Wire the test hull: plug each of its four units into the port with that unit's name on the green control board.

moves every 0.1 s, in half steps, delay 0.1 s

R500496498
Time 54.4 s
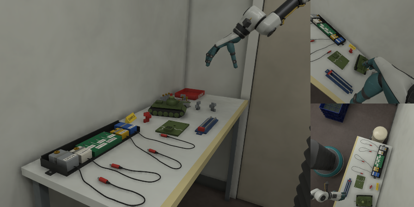C516 R575530517500600500407500536096t515488623i521606624m504606625r487607622l472604602e670443515

Rm500498500
Ri498500500m500481499r500489501l500498501
Ri496500500m500456485r500458494l502476507
Ri495500500m502445462r502437467l506446496
Rm502459456r503449447l507439468
Ri498500500m502482469r502476456l505461455
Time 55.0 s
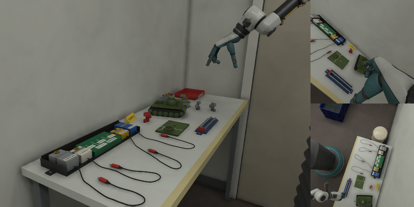C516 R575530517500600500407500536076t515488623i517605624m505553600r488551603l476563606e670443515

Rr501496479l501489465
Rm500499493l500501483
Rt500501500i500499500r500501495
Rt500511501i500489501r500501496l501500497
Rt500514501i500488501
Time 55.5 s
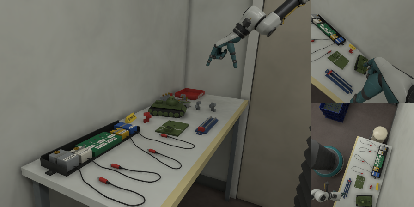C516 R575530517500600500407500536066t515491624i516601625m506544575r490540567l479539560e670443515

Rt500515501i500485501
Rt500513500i500486500
Rt500513500i500487500
Rt500513500i500488500
Rt500512500i500488500
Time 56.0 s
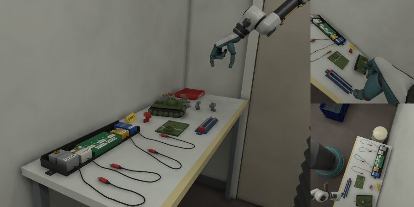C516 R575530517500600500407500536036t515511624i516581625m506544575r490540566l479539560e670443515

Rt500510500i500488500
Rt500509500i500490500
Rt500508500i499496500
Rt500503500i499497500
Rt500504500
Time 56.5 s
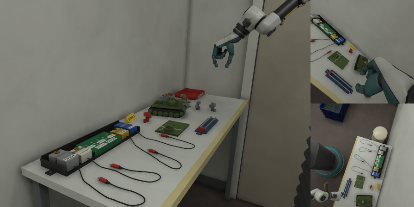C516 R575530517500600500407500536014t515526625i515567625m506543575r490540566l479539560e670443515

Rt500503499i500495499m500500499r500500499l500500499
Rt500508498i501491498m500500497r500500497l500500498
Rt500501500i500499500m501500500r500500499l500500499
Ri500503501m500500501r500500501l500500501
Rl500500501
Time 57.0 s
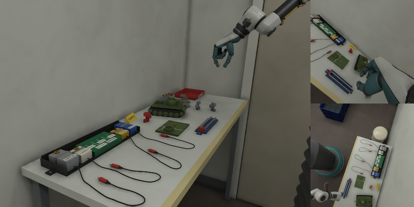C516 R575530517500600500407500536007t515531624i516562625m507543573r490540565l479539559e670443515

hold
Rt500499500
hold
hold
R501494494
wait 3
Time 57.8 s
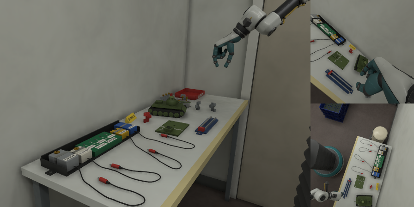C516 R575530516500600500407500536011t515528624i516565626m506543574r490540566l479539559e670443514

hold
B501504499
B502512498
B504520497
B506528496
B508536495
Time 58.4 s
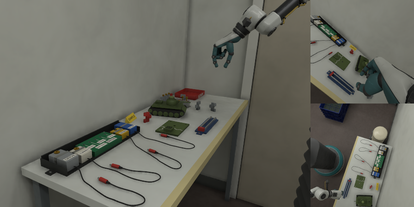C516 R573530512500600499407500537011t515528624i516565626m506543574r490540566l479539559e668442510

B509543494
B511549493
B512554492
B512559491
B513562490
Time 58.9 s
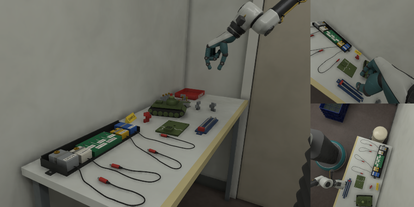C516 R561530491500600500408500539011t515528624i516565626m506543574r490540566l479539559e656442489

R499496496 B514564490
B515568490
B514567490
B514568490
B514566490
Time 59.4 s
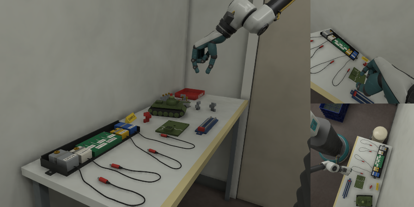C516 R543530464500600500410500543011t515528624i516565626m506543574r490540566l479539559e640443458

B514565490
B513560491
B512556492
B511552492
B510546493
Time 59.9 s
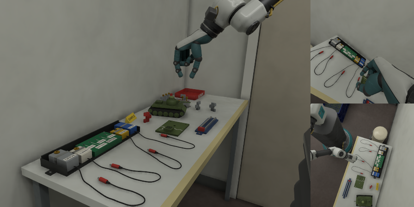C516 R527530439500600500411500546011t515528624i516565626m506543574r490540566l479539559e622443430

B508539494
B507532495
B505525497
B503516498
B502508499
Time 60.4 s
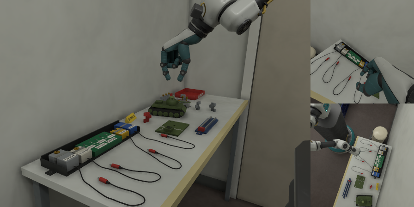C516 R517530426500600500412500547011t515528624i516565626m506543574r490540566l479539559e612443413

hold
hold
hold
hold
hold
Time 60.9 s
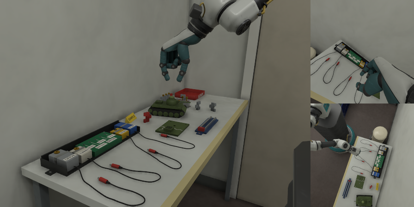C516 R517530426500600499412500548011t515528624i516565626m506543574r490540566l479539559e610443411

hold
hold
hold
hold
hold
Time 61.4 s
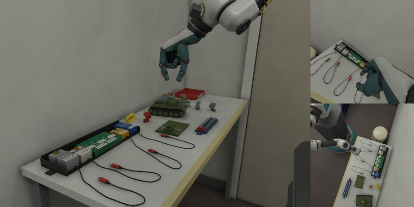C516 R516530425500600500412500548011t515528624i516565626m506543574r490540566l479539559e610443411

R500496498
R500496502502498500500
R503494506504496499500
R506494511504494501500
R507494515506492501500
R508494519506490501500
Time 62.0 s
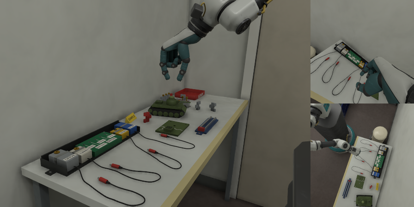C516 R517529427500600502411499545011t515528624i516565626m506543574r490540566l479539559e612444412

R508494521508490500500
R510496522508488500500
R511496526510486500500
R513496528512486500500
R516498530512484498500
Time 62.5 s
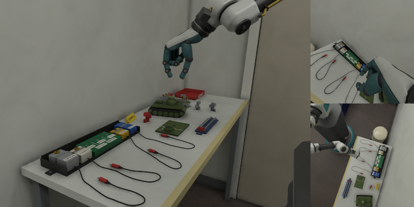C516 R520529434499600508407496536011t515528624i516565626m506543574r490540566l479539559e618451414

R516502532512482498500
R516504532512482500500
R516506532514480499500
R518508531516478499500
R518512531516478499500
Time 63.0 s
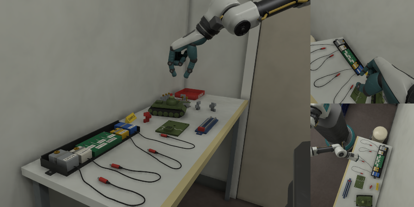C516 R524530443497598519402493520011t515528624i516565626m506543574r490540566l479539559e626462416

R515514528514476499500
R513518528516474499500
R511522524516474501500
R510526521516474501500
R508526519516472501500
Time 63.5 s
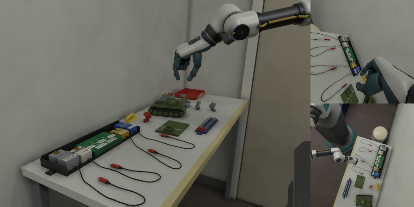C516 R528536452491594532400492495011t515528624i516565626m506543574r490540566l479539559e633482417

R503528516517470503500e509578494
R498530511517470503500e508582490
R495532505517470505500e499580492
R493534503519470505500e498570490
R488532500520470506500
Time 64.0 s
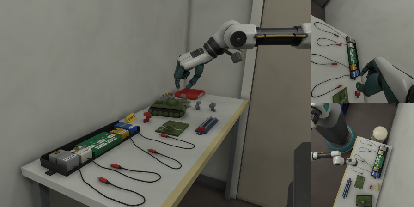C516 R528544456478588542405492468011t515528624i516565626m506543574r490540566l479539559e634501415

R483534495518470507500
R478530492518472509500
R475530488518472509500
R475528486518472509500
R472524483518474511500
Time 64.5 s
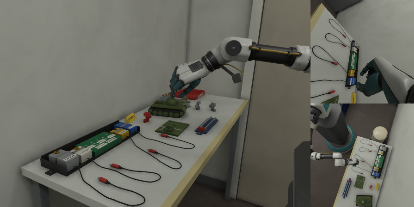C516 R523552455463580547416492446011t515528624i516565626m506543574r490540566l479539559e631515412

R470522481518476511500
R470518481516478511500
R470516479514478512500
R470514479514480512500
R472512479514482512500
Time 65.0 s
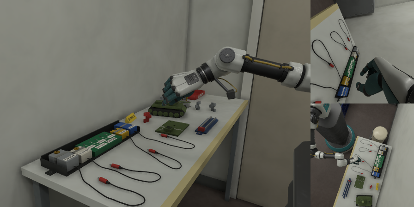C516 R514558451444567548431494427011t515528624i516565626m506543574r490540566l479539559e625530407

R474508481512484510500
R476506482510486508500
R479504484510488508500
R483504485507492507500
R485500487505494505500
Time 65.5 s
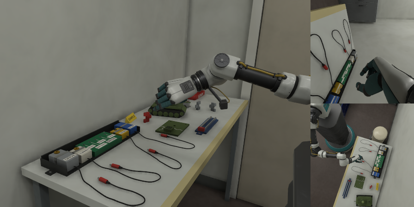C516 R507560446432557546442497419011t515528624i516565626m506543574r490540566l479539559e620536404

R490498490505494503500
R495498493
hold
hold
hold
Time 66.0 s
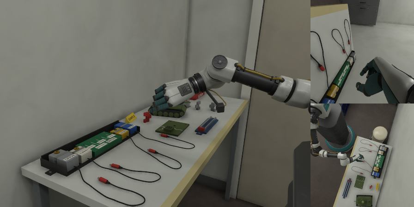C516 R505561445430555545444497417011t515528624i516565626m506543574r490540566l479539559e619538403

R500500498
R500510498e502510502
R499524496e505522505
R499540496e507534507
R500548498e505540507
R500554498e505544505
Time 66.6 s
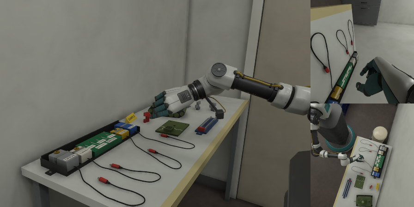C516 R505568445430555545444497417011t515528624i516565626m506543574r490540566l479539559e619542403

R500550498e505540507
R500542498e506536509
R500538498e506532511
R500540498e506534509
R499540496e506532509
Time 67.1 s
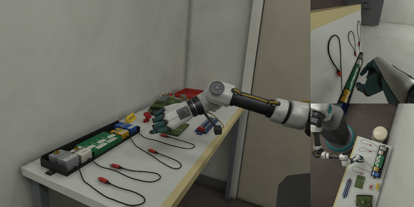C516 R505582445430555545444497417011t515528624i516565626m506543574r490540566l479539559e620555405

R499536496e506528511
R502536498e508526513
R502536498e508524513
R500532498e509522515
R499524496e510514521
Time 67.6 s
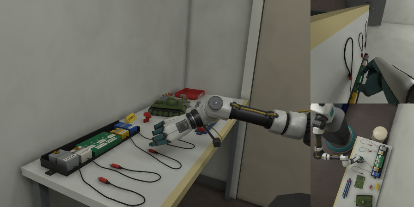C516 R505592445430555545444497417011t515528624i516565626m506543574r490540566l479539559e622561407

R499514496e510504521
R500498498500500502500e507494513
hold
hold
hold
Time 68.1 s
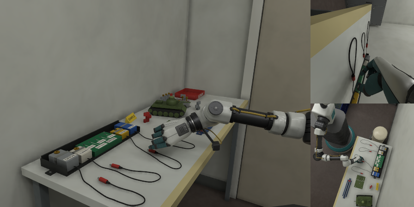C516 R505594445430554546444497417011t515528624i516565626m506543574r490540566l479539559e624562411

hold
R498502500t500503500i500497500
R498502500t500504499i500496499r500500499
Rt500502500i500497500r500501500
R500498498t500504499i500495499m500500499r500500499
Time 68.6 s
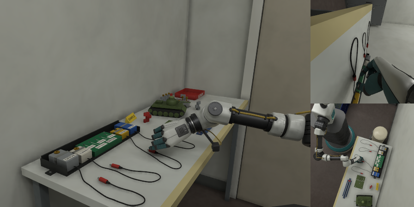C516 R505595445430555545444497417007t515531624i516562625m506543574r490540566l479539559e623563410

Rt500498500i500501500m500501500r500500501
Rt500500501i500501500m500500501
Rt500499501m500500501
R502500498
R502504498
R502506498r500500499
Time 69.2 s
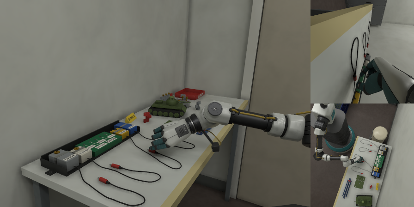C516 R505595446430555546444497417006t515531625i516562625m506544575r490540567l479539559e623563410

R499508496
R499508496
R500504498
R502502498
R502502498
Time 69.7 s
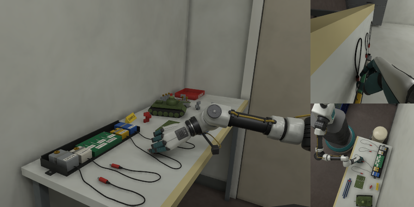C516 R505598446430554545444497417006t515531625i516562625m506544575r490540566l479539559e622565409

R500504498
R500504498
R500504498
R501504496
R501504496
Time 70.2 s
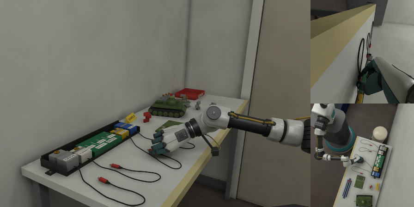C516 R505599446430554545444497417006t515531625i516562625m506544575r490540566l479539559e622567408

R500496498
hold
Ri499501500
R501496496i499500500
hold
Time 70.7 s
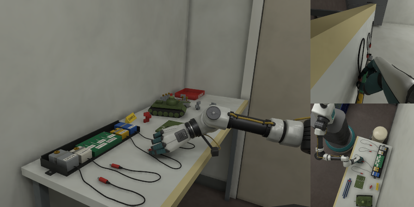C516 R505599446430555545444497417007t515531625i515562625m506544575r490540566l479539559e622567408

hold
Rt500505500i501496500
Rt500506500
Ri501495500
Rt500501500i500497500
Rt500504498i500496498m500500499
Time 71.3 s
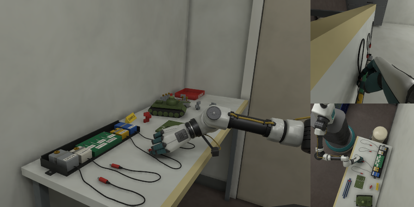C516 R505599446430555545444497417001t515535625i516559626m506544575r490540566l479539559e622567408

Rt501509497i501492497m500500497r500500497l500500498
Rt501513496i501490496l501500497
Ri502490497m500500497r500500497
Rm500500497r500500497l501501497
Ri502489496m500500497r500500497
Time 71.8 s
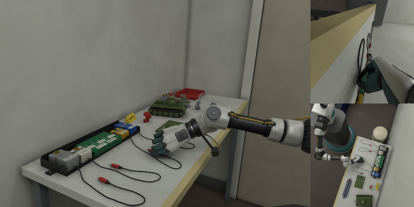C516 R505599446430555545444497417000t515537624i516558625m506544572r490540563l479539557e622567408

Rm500500497r500500497l500500498
Ri501488496m500500497r500500497l500500498
R500490498t502512496m500500497l500500498
R500478498m500500497r500501498l500501498
R495464497496506501500
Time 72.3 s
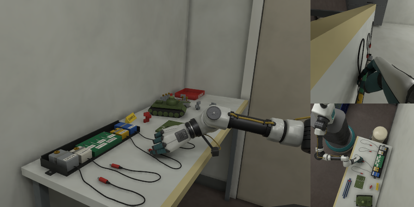C516 R505599446430555545444497417000t515537624i516558625m506544567r490540559l479540553e622566408

R487448496486514503500t501512496m500500497r500501498l500501499
R477438498474524505500
R467438500463536507500
R459446500455544509500m500501499r499502499l500501499
R455450498451548511500
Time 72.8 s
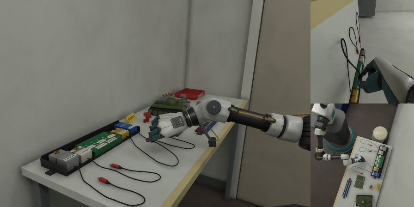C516 R500586446437562547429479433000t515537624i516558625m506544564r491541557l478541552e617570408

R453456499449548512500
R451464499449548512500
R449470501449548510500
R449474501449548510500
R449476501451548509500
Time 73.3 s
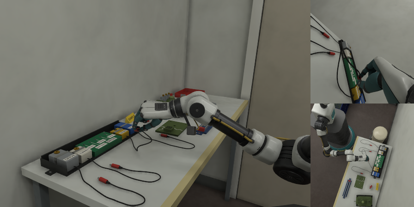C516 R489578446448576540414454477000t515537624i516558625m506545563r490543556l478542551e599583399

R449480501451548509500
R449484501451548509500
R447488502449550510500
R447490502451548509500
R445494502451548509500
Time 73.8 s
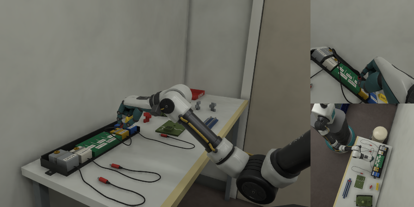C516 R476575447455586523422450536000t515537624i516558625m506545563r490543556l478542551e571588388

R445498502451548509500
R443502503449548510500
R443506501451548509500
R443510501451548509500
R445514498455544509500
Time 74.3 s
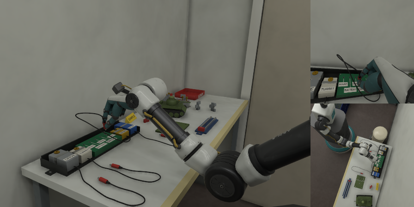C516 R461576447453588502451472583000t515537624i516558625m506545563r490543556l478542551e549581381

R449520499461538507500
R453524497469530506500
R458528496482518503500
R466528494492510501500
R477522494
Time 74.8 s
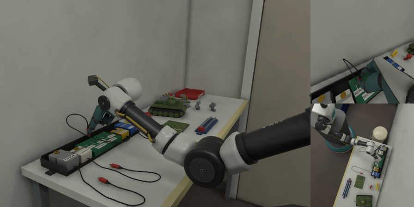C516 R448582447447584489479499598000t515537624i516558625m506545563r490543556l478542551e536570378

R487512496
hold
hold
R502496498
hold
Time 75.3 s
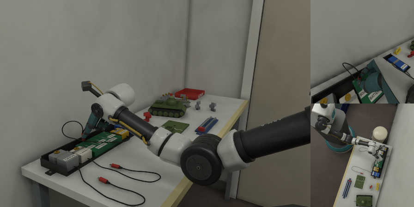C516 R444586446447584489481500598000t515537624i516558625m506545563r490543556l478542551e535569378

hold
R501500496
R501502496
R501504496
R502504498
R502504498
R502502498
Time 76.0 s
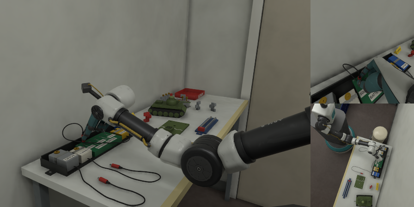C516 R444587446447584489481500598000t515537624i516558625m506545563r490543556l478542551e535569377

R502500498
R501500496
R501502496
hold
R502502498
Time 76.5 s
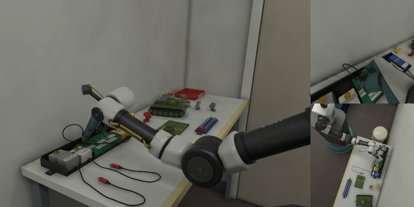C516 R444588446447584489481500598000t515537624i516558625m506545563r490543556l478542551e535570377

R502502498
R502504498
hold
R502504498
R502506498
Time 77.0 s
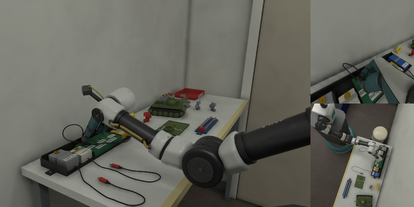C516 R444589446446584490481500598000t515537624i516558625m506545563r490543556l478542551e535570377

hold
hold
R503506495
R503508495t500518493i503482492
R501512496t501521491i504478490
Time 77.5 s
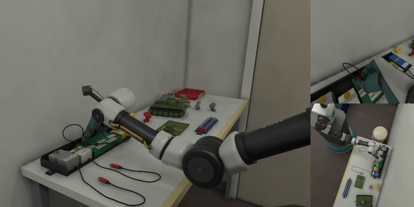C516 R444589446446584490481500598000t516537624i516558625m506545563r490543556l478542551e536571377

R501512496t501523491i504477490
R501514494
R501514494
R501516496
R501518496
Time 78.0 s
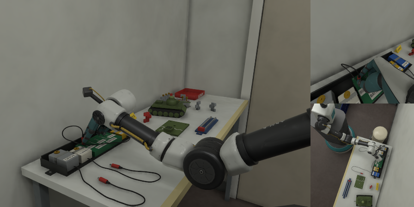C516 R444590446446584490481499598000t516538624i519557625m506545563r490543556l478542551e536571377

R501518496
hold
hold
R501512496
R502508498
R502504498t502522491
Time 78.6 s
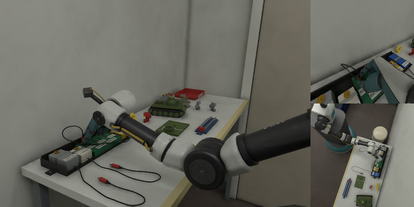C516 R445590446446583490481499598000t516538624i519557625m506545563r490543556l478542551e536571377

R502502498t502517494i501482493
R502502498t501506498i500494498
Rt500499500i500501500
Rt500497500i499503500
Ri500503500
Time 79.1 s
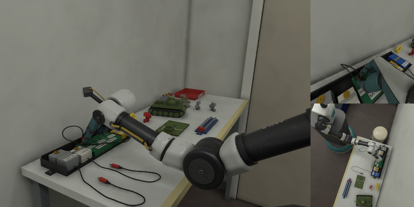C516 R445590446446584489481500598000t516536624i519558626m506545563r490543556l478542551e536571377

hold
Ri500500499
Rt500499500i499500500m500499502r500499501l500499501
Rt500498500i498501500m500499505r500497503l500500503
Rt499498500i497501500m500498507r500498506l500499504
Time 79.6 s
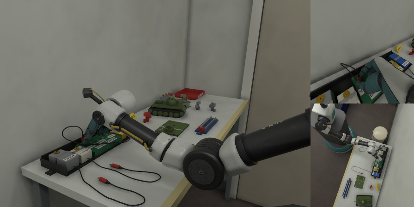C516 R445591446447584489481500598003t516534624i519560625m506545563r490542556l478542551e536571377

Ri498501500m500499507r500499504l501498506
Rm500500502r500500503
Rm500500502r500500502l500500502
Ri499500500m500500502r500500502l500500502
Rr500500502
Rm500500502r500500502
